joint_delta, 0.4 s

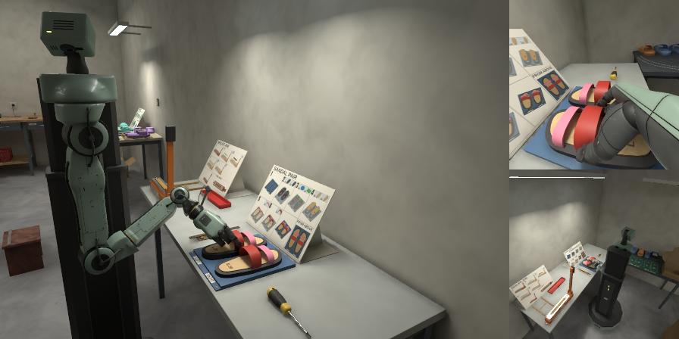R joints -98 -7 129 -44 -88 102, 168 456 54, 3 65 -76, 100 -3 1, 60, tips 20 3 149, 20 109 150, 8 54 76, -14 52 67. Torso joints 563. Base. Camera 1203 -54 644, -84 48 -26, 50 87 1

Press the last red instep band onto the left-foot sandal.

R499498494499506506487t500504500i500496500m500499501r500500500 B500500500
